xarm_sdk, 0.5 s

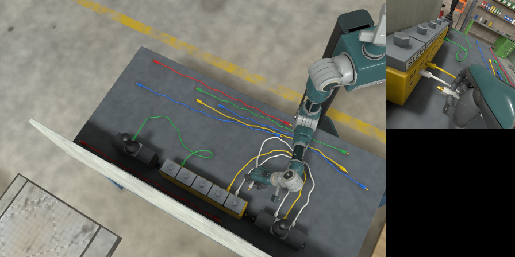R 286 -497 60, 2 -33 -94, -75 -63 21, 0, tips 18 36 105, 18 57 107, 6 45 62, -10 42 56, -22 42 51. Base. Camera 666 -712 1760, -39 2 -92, 25 96 -9
arm.set_servo_cartesian([286.3, -497.3, 60.4, 167.7, -14.9, -46.4])
arm.set_gripper_position(1)
arm.move_thumb(18.2, 36.3, 105.3)
arm.move_index(18.5, 57.4, 107.2)
arm.move_middle(6.3, 45.4, 62.3)
arm.move_ring(-10.3, 42.0, 55.8)
arm.move_little(-21.9, 41.7, 50.8)
base.move(0.0, 0.0, 0.0)

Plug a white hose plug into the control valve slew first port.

arm.set_servo_cartesian([291.9, -501.1, 50.5, 167.2, -14.6, -42.2])
arm.set_gripper_position(0)
arm.move_thumb(20.8, 56.9, 92.1)
arm.move_index(23.5, 36.0, 91.8)
arm.move_middle(6.3, 45.4, 62.2)
arm.move_ring(-10.3, 43.0, 55.8)
arm.move_little(-21.5, 41.7, 50.7)
base.move(-0.1, 0.2, 0.0)
